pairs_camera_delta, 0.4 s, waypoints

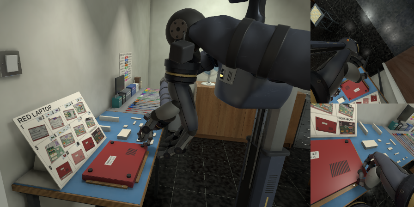R -64 206 968, -26 96 12, -58 -26 77, 10, tips 18 29 106, 18 65 107, 6 44 68, -10 43 59, -22 41 54. L -2 82 387, -67 68 31, -73 -68 -7, 31, tips 15 -24 124, 21 -70 125, 4 -69 125, -12 -69 122, -28 -72 110. Base. Camera 522, 4 -96 -29

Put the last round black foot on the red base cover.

R: position x=+1 y=-22 z=-4 grip=+23 thumb thumb_x=-4 thumb_y=-17 thumb_z=+9 index index_x=-2 index_y=+19 index_z=+9 middle middle_x=+0 middle_y=+0 middle_z=+6 ring ring_x=+0 ring_y=-2 ring_z=+5 little little_x=+0 little_y=-2 little_z=+6 | L: position x=+0 y=+0 z=+0 grip=+1 thumb thumb_x=+0 thumb_y=+0 thumb_z=+0 index index_x=+0 index_y=+0 index_z=+0 middle middle_x=+0 middle_y=+0 middle_z=+0 ring ring_x=-1 ring_y=+1 ring_z=+0 little little_x=+0 little_y=+0 little_z=-1
